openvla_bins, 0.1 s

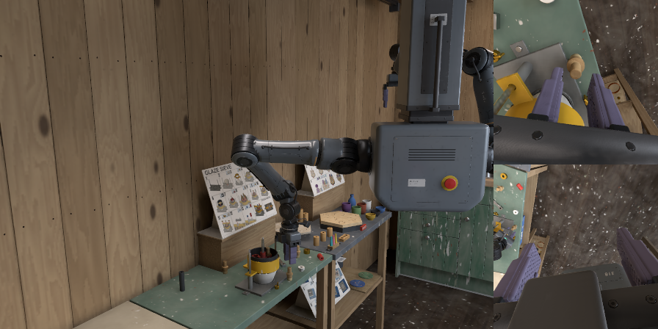R 622 -246 1692, 2 98 18, 99 0 -15, 94. L 175 382 1667, 2 98 18, 39 16 -91, 31. Base. Camera 774, -2 -98 -18

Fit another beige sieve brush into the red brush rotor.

128 128 128 128 128 128 255 128 132 129 128 128 128 85 128 128 128
